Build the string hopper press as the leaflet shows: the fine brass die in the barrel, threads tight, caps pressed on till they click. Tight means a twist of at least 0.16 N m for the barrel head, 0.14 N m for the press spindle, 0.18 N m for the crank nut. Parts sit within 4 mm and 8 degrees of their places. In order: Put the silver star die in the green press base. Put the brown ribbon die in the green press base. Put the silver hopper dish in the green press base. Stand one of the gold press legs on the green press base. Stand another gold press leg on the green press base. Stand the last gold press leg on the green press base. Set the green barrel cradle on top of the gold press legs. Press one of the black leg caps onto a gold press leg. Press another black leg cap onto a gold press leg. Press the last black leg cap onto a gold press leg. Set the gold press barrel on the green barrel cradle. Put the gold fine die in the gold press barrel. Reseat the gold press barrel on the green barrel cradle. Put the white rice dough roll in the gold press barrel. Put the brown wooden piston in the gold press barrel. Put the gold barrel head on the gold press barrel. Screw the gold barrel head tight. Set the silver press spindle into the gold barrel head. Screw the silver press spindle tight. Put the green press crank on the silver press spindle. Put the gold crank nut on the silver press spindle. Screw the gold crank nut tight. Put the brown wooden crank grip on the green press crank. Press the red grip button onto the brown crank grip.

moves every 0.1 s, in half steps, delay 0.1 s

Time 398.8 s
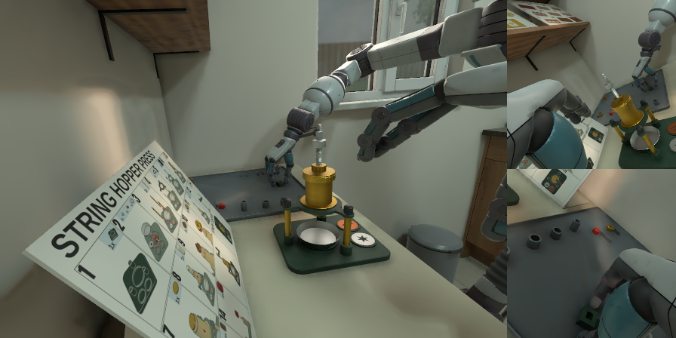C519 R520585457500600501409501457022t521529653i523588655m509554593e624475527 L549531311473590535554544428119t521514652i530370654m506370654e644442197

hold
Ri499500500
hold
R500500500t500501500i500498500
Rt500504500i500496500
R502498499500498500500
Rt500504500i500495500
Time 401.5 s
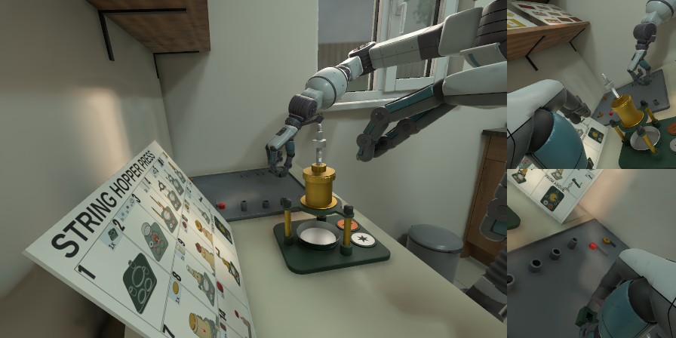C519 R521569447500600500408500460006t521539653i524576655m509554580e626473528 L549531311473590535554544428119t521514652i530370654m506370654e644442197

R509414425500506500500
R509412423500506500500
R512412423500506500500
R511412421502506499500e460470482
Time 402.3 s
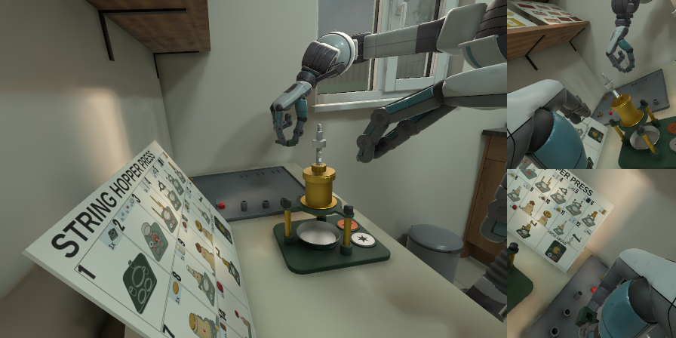C519 R525533415500600500405500470007t521539653i524576655m509555579e611461521 L549532311473590535554544428119t521514652i530370654m506370654e644442197

R509410423500506500500e444454461
R512422420502506499500e439454455
R509418413500506500500e437444446
R513440403500506500500e429448437
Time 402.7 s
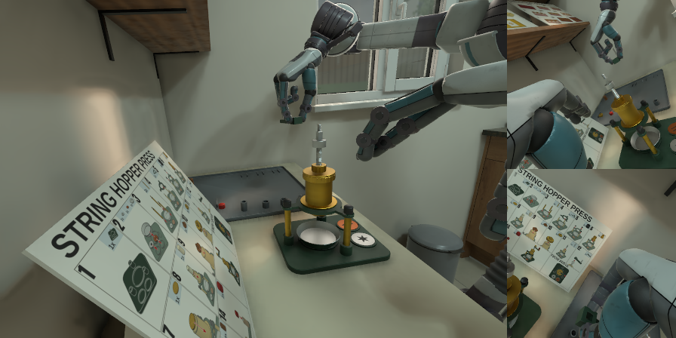C519 R527515399500600500403500474007t521539653i524576655m509555579e599450512 L549531311473590535554544428119t521514652i530370654m506370654e644442197

R514458395500506500500e423454427
R513476396502506499500e420460418
R512490402502506499500e426466419
R511500416500506500500e438476426
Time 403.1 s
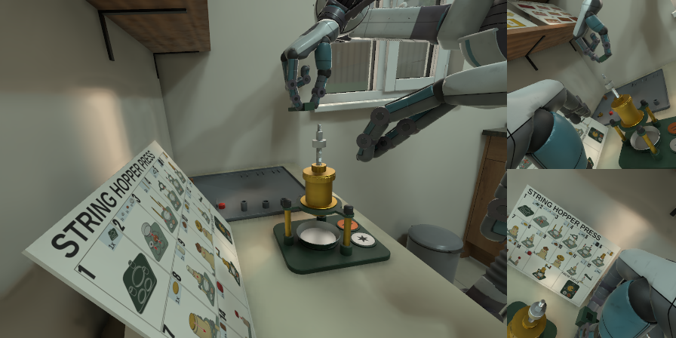C519 R530509378501600500402501479007t521539653i524576655m509555579e584442496 L549531311473590535554544428119t521514652i530370654m506370654e644442197

R509504428e449486436
R506512452498502501500e465496454
R505524472
R502518490
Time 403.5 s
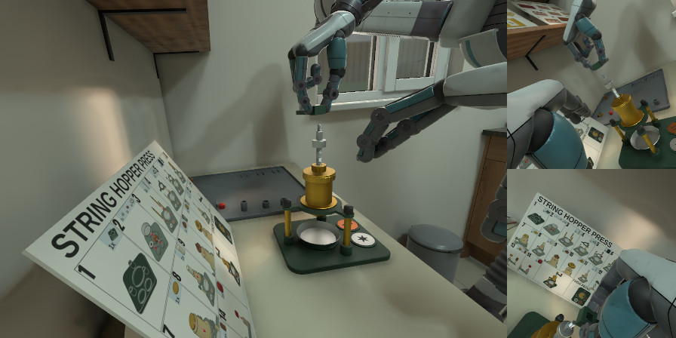C519 R532512366500600500402500481007t521539653i524576655m509555579e575441486 L549532310473590535554544428119t521514652i530370654m506370654e644442197

R500506497500500500500
hold
hold
hold
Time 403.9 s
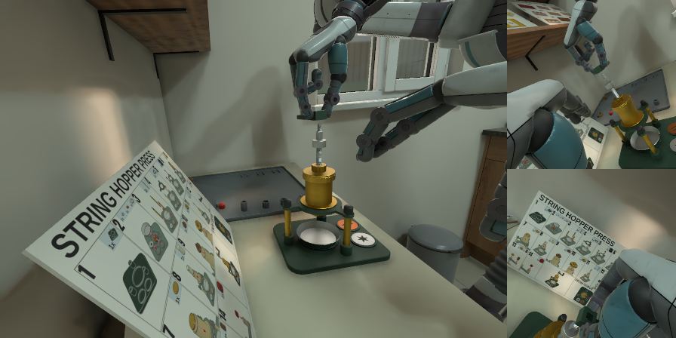C519 R532513366500600500402500481007t521539653i524576655m509555579e575441485 L549531311473590535554544428119t521514652i530370654m506370654e644442197

R502502499503504503500
R504504499505506506500
R506506495508508509500
R506506495508508509500
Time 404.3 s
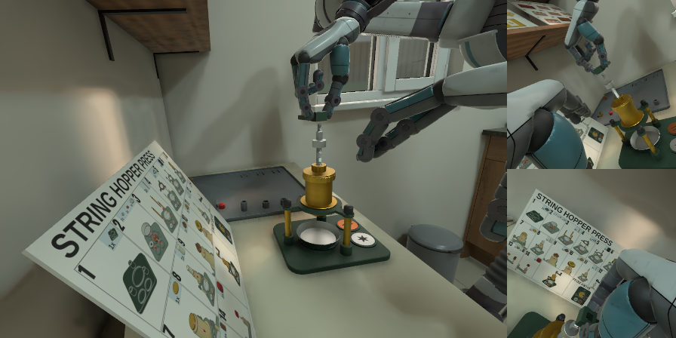C519 R532514366497600503401497485007t521539653i524576655m509555579e573440483 L549531311473590535554544428119t521514652i530370654m506370654e644442197

hold
R502504499
R498506501
R500510503
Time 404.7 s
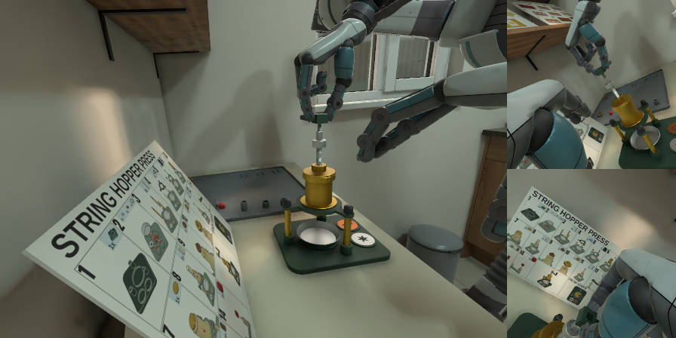C519 R532515365494600505401495487007t521539653i524576655m509555579e572440480 L549531311473590535554544428119t521514652i530370654m506370654e644442197

R500510500
R502510499
R502508499
R500508500
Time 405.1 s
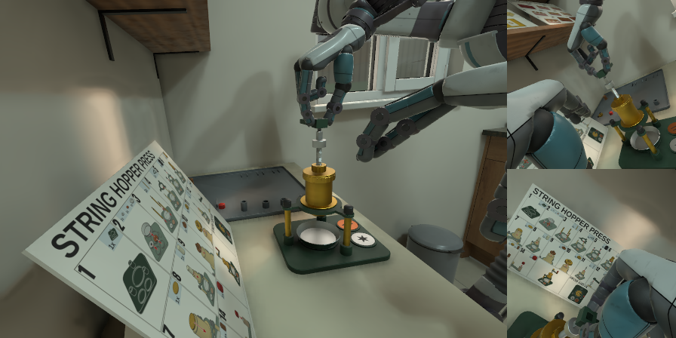C519 R533517365495600505401495486007t521539653i524576655m509555579e571442480 L549531311473590535554544428119t521514652i530370654m506370654e644442197

R498510501
R500510500
R500510500e499500498
R500510500e500496500
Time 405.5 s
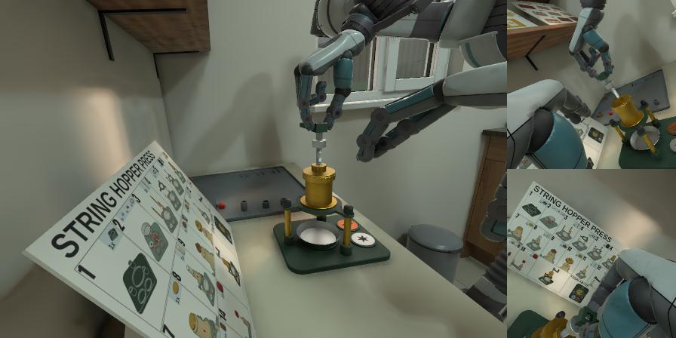C519 R532519365494600505401495486007t521539653i524576655m509555579e571443480 L549531311473590535554544428119t521514652i530370654m506370654e644442197

R500498500
hold
R500498500
hold
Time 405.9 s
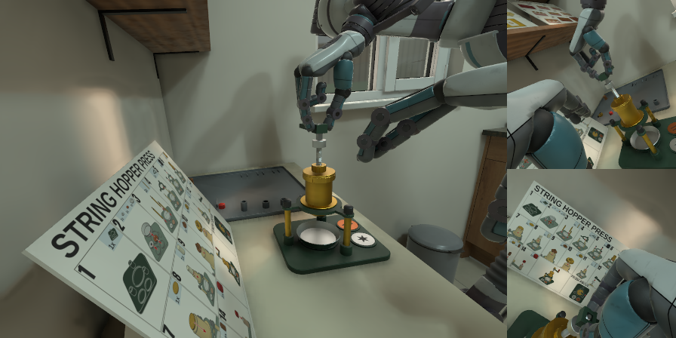C519 R532520365495600505401495486007t521539653i524576655m509555579e571442480 L549531311473590535554544429119t521514652i530370654m506370654e644442197

hold
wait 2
R500496500
R500494500
R500494500500494503500
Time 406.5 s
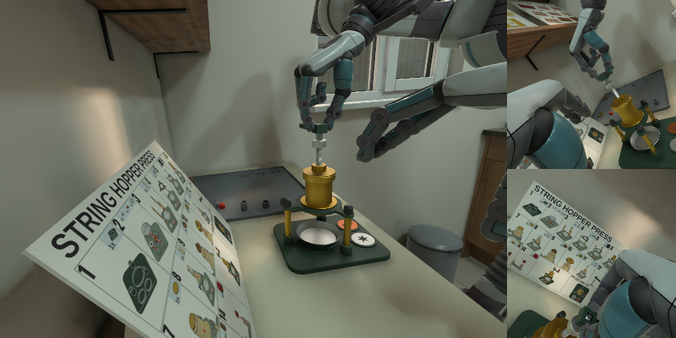C519 R532519365495600505401495486007t521539653i524576655m509555579e571442480 L549531311473590535554544428119t521514652i530370654m506370654e644442197

R500494500500486503500
R500500503500486500500
R498504501500492500500t505524492m500501500
R500508500
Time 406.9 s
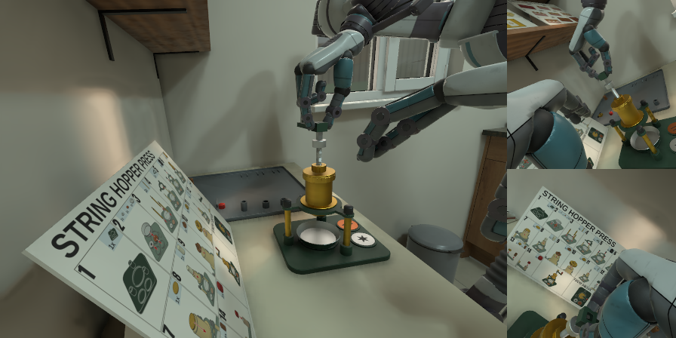C519 R532519366493600504402494479007t521539653i524576655m509555579e572443483 L549531311473590535554544428119t521514652i530370654m506370654e644442197

R500508500
R500508500
R500508500
R500508500
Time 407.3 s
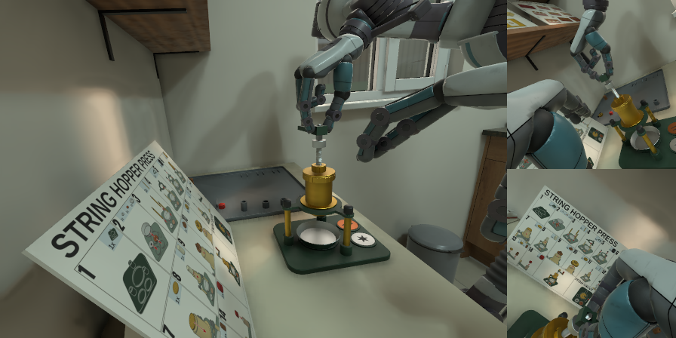C519 R532521365493600504403494478007t522538653i524576655m509556579e572444483 L549531311473590535554544429119t521514652i530370654m506370654e644442197

R500508500
R500508500
R500508500
R500508500
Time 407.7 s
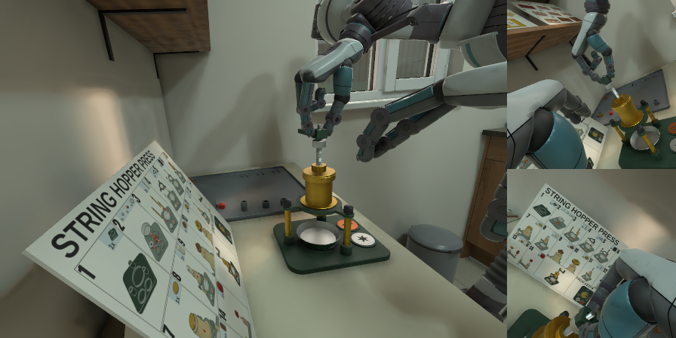C519 R532523365493600504403494478007t522538653i524576655m509556579e572445483 L549531311473590535554544428119t521514652i530370654m506370654e644442197

R500508500
R500506500
R500498500
hold
hold
